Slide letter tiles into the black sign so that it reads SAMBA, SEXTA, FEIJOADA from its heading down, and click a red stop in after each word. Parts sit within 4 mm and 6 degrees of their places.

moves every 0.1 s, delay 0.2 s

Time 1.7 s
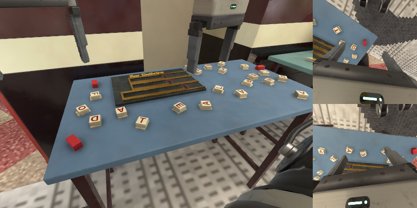C535 R532531336500600500421500439110e594492303 L456522309500600500421500439110e428481244 E463536

hold
E510503
E535510
E569519
E599527
E613531
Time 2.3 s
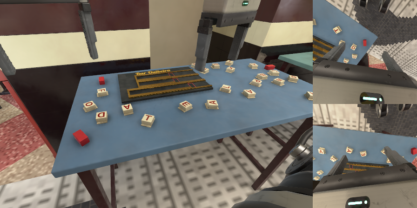C536 R539531334500600500416500445110e599492296 L462522312500600500416500445110e429480249 E467537

E608529
E583523
hold
hold
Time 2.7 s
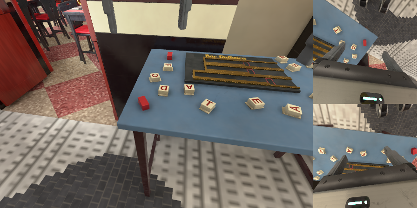C543 R581528308500600500401500488110e618490248 L502519323500600500401500488110e445478280 E493544

hold
hold
hold
hold
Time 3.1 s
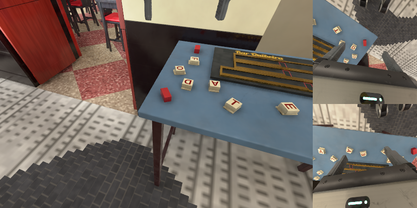C545 R589528298500600500400500499110e619489235 L513519322500600500400500499110e451477287 E500546

hold
R500499500 L500499500
R500495500e500495500 L500495500e500495500
R500488500e500488500 L500488500e500488500
R500481500e500481500 L500481500e500481500
R500476500e499477500 L500476500e501478500
R500473500e499476500 L500473500e501477499
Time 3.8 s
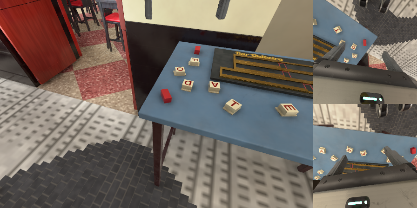C545 R589527298500600500400500499110e619489235 L513518322500600500400500499110e451477287 E500546

R500475500e499477500 L500474500e501478499
R500478500e500478500 L500478500e501479500
R500480500e500479500 L500480500e500479500
R500480500e500480500 L500480500e500479500
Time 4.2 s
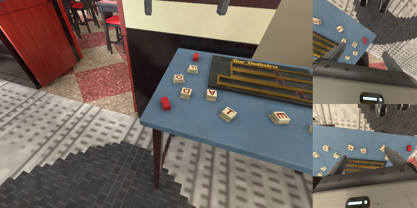C545 R589526298500600500400500499110e619488235 L512517322500600500400500499110e452477287 E500546

R500480500e500480500 L500480500e500480500
R500481500e500480500 L500481500e500480500
R500481500e500480500 L500481500e500480500
R500481500e501481500 L500481500e500480500
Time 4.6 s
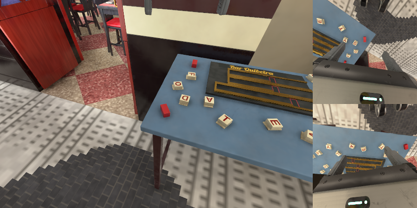C545 R589526298500600500400500499110e619488235 L512517322500600500400500499110e452477287 E500546

R500481500e501481500 L500480500e500480501
R500482500e501481500 L500482500e499480501
R500487500e502483500 L500487500e498481501
R500494500 L500494500
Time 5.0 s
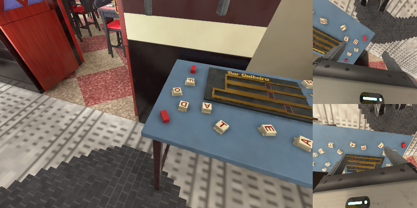C545 R589526298500600500400500499110e619488235 L512517322500600500400500499110e452477287 E500546

hold
hold
hold
hold
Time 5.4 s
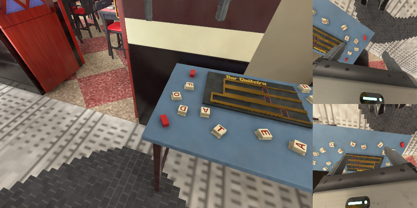C545 R589528298500600500400500499110e619489235 L513519322500600500400500499110e451477287 E500546

R500499500
B500500497
B500500490
B499500480
L501500500 B498500471
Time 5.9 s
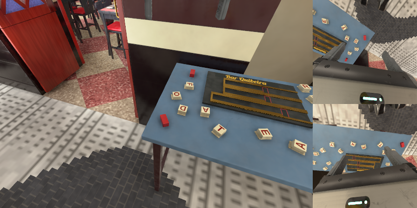C545 R589527298500600500400500499110e619489235 L513518322500600500400500499110e451477287 E500546

R501500499 B498500463
B498500455
B498500448
B498500441
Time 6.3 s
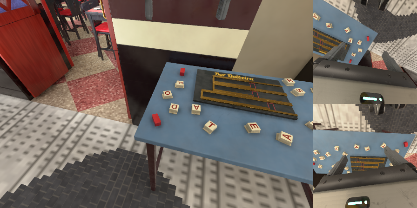C545 R589527298500600500400500499110e619489235 L513518322500600500400500500110e451477287 E500546

L501499499 B497500435
B497500429
R501500499 B497501425
B497501422
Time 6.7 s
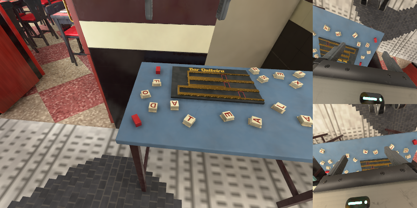C545 R589527298500600500400500499110e619489234 L513518322500600500400500499110e451477287 E500546

B496500419
L500500500 B496500417
B497500417
B497500417
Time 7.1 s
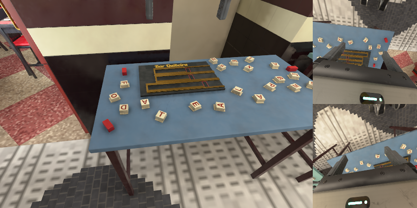C545 R590527298500600500400500499110e620489234 L513518322500600500400500499110e452477287 E500546

R499499500 B497500419
B496501421
B496501424
B497500428
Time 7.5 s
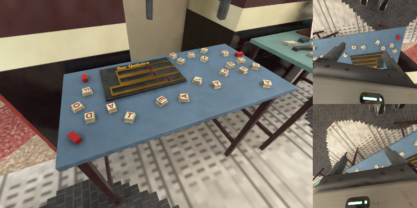C545 R590527298500600500400500499110e620489234 L513518322500600500400500499110e452477287 E500546

B498500434
B498500440
B498500446
R499500500 B498500453
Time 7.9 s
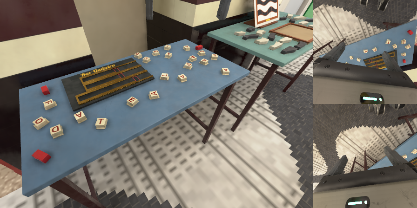C545 R589527298500600500400500499110e619489234 L513518322500600500400500499110e451477287 E500546

B498500461
B498500470
L499500500 B499500478
R499500501 B500500487
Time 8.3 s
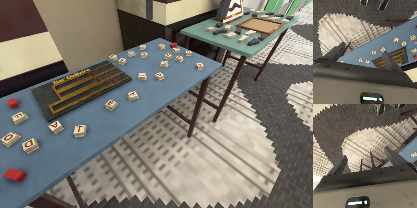C545 R589527298500600500400500499110e619489234 L513518322500600500400500499110e451477287 E500546

L499500501 B501500495
B508500496
L499500500 B519500491
B532500485
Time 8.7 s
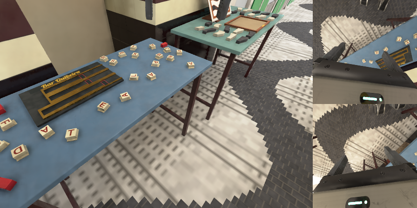C545 R589527298500600500400500499110e619489235 L513518322500600500400500499110e451477287 E500546

B543499480
B552499476
B558498473
B563498471
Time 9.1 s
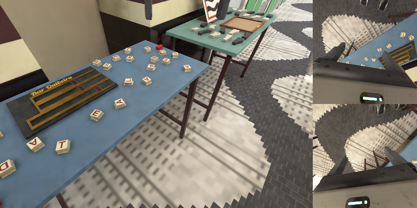C545 R589527298500600500400500499110e619489235 L513518322500600500400500499110e451477287 E500546

R501500500 B565498469
B565498469
L501500500 B563498470
B558499473
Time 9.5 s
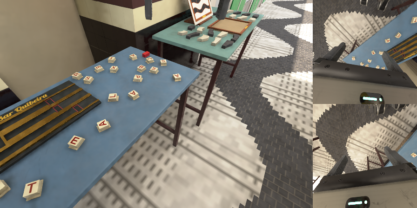C545 R589527298500600500400500499110e619489234 L513518322500600500400500499110e451477287 E500546

R500500500 B551499476
B542499480
B532499485
B520500491
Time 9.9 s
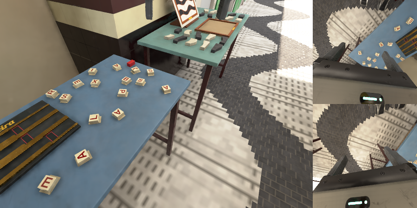C545 R589527298500600500400500499110e619489234 L513519322500600500400500499110e451477287 E500546

R499499499 L499499498
hold
L499499498
hold
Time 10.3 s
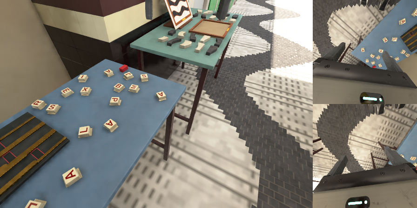C546 R589527298500600500400500499110e619489234 L513519322500600500400500499110e451477286 E500546

hold
hold
hold
B500500501
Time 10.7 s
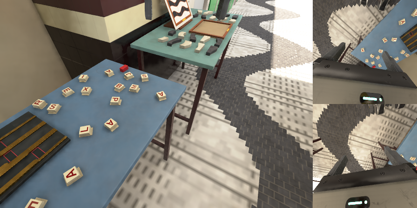C545 R589527298500600500400500499110e619489234 L513518322500600500400500499110e451477287 E500546

B500500511
B500500528
R499500501 B500500546
L498500501 B500500556
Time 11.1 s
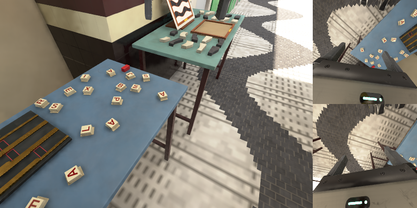C545 R589527298500600500400500499110e619489233 L512518322500600500400500499110e451477288 E500546

B500500557
B500500550
B500500535
B500500516
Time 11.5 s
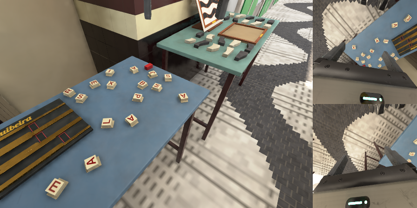C545 R589527298500600500400500499110e619489232 L512518322500600500400500499110e452477288 E500546

L501500499 B501500507
R501500499 L502500499 B503500513
B506500526
R499500501 B509500538
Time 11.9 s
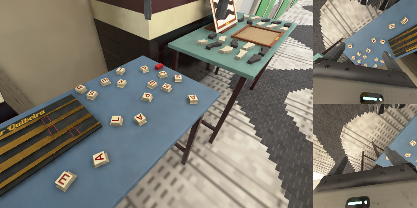C545 R589527298500600500400500499110e619489234 L512518322500600500400500499110e451477287 E500546

L498500501 B512501548
R499500501 B513501557
B515501564
B516501570
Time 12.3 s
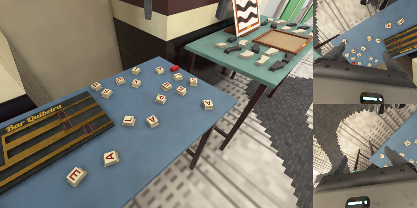C545 R589527298500600500400500499110e619489231 L512518322500600500400500499110e452477287 E500546

B517501575
B518501579
L499500500 B518501580
B518501580
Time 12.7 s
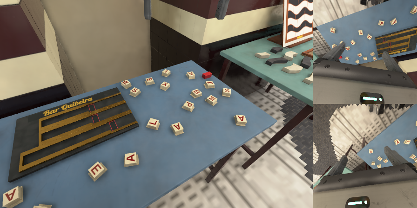C545 R589527298500600500400500499110e619489230 L512518322500600500400500499110e453477287 E500546

B518502578
R500500500 B517502575
B516501570
B514500563
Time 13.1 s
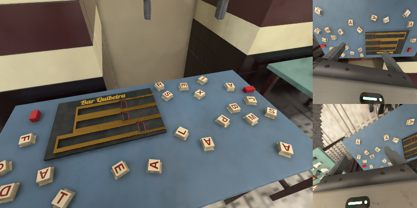C545 R589527298500600500400500499110e619488231 L512518322500600500400500499110e452477287 E500546

B513500555
B511501547
B509501537
R500500499 L501500500 B506500526
